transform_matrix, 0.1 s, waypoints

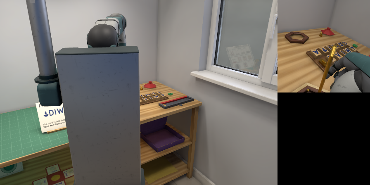R 639 -34 131, 28 36 -89, 79 -61 0, 49, tips 15 3 124, 15 90 125, 6 44 74. Base. Camera -756 -81 729, 93 -5 -37, -6 -100 -1
matrix: 0.547 0.790 0.277 0.639 0.703 -0.613 0.360 -0.034 0.454 -0.002 -0.891 0.131; gripper: 0.049; thumb: 0.015 0.003 0.124; index: 0.015 0.090 0.125; middle: 0.006 0.044 0.074
base: 0.000 0.000 0.000

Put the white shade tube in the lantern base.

matrix: 0.550 0.788 0.277 0.635 0.697 -0.616 0.366 -0.025 0.459 -0.009 -0.888 0.205; middle: 0.006 0.043 0.073
